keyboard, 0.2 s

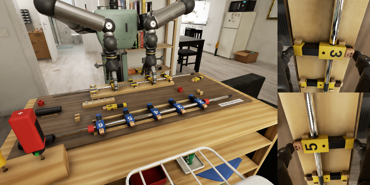R -156 364 803, -1 100 0, -34 0 94, 112, tips 0 -67 145, 23 85 142, 0 63 147, -23 79 145. L 67 363 883, 0 100 0, 34 0 -94, 112, tips 0 66 145, 23 -78 145, 0 -63 147, -23 -84 143. Base. Camera 424, -1 47 88, 100 2 0

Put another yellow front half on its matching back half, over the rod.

R> x14 thumb 0 -9 -2 middle 0 12 -1 L> f1 x14 thumb 0 8 -1 middle 0 -11 -1 ring 0 3 2
